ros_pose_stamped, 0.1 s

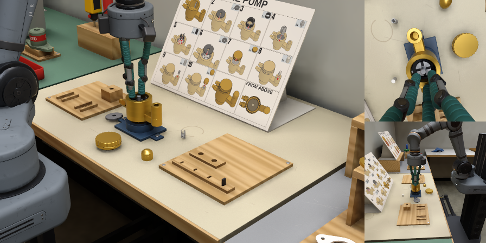R 471 140 99, 1 1 -100, -88 -48 -1, 19. Camera -300 -847 633, 61 65 -44, 73 -69 -1
pose: {position: {x: 0.4715, y: 0.1397, z: 0.0987}, orientation: {x: -0.861, y: 0.508, z: -0.001, w: 0.004}}
gripper: {position: 0.0193}

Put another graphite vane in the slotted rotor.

pose: {position: {x: 0.4706, y: 0.1307, z: 0.1126}, orientation: {x: -0.844, y: 0.535, z: -0.027, w: 0.036}}
